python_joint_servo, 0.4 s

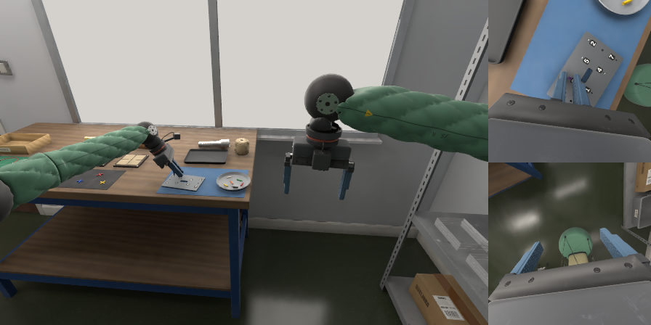R joints 96 36 -81 118 -81 98 -98, 639 -48 230, 0 0 -100, 0 -100 0, 110. L joints 78 50 -80 66 109 -72 -62, 971 449 28, 15 -47 -87, -95 -31 0, 13. Torso joints 616. Camera 154 21 551, 87 17 -47, 19 -98 0
right.servo_j([1.671, 0.636, -1.420, 2.053, -1.409, 1.718, -1.708])
right.gripper.move(0.110)
left.servo_j([1.368, 0.880, -1.401, 1.146, 1.897, -1.252, -1.078])
left.gripper.move(0.013)
torso.move(0.616)

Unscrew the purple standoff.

right.servo_j([1.671, 0.637, -1.419, 2.056, -1.408, 1.718, -1.705])
left.servo_j([1.388, 0.704, -1.365, 0.830, 1.918, -1.664, -1.810])
left.gripper.move(0.000)
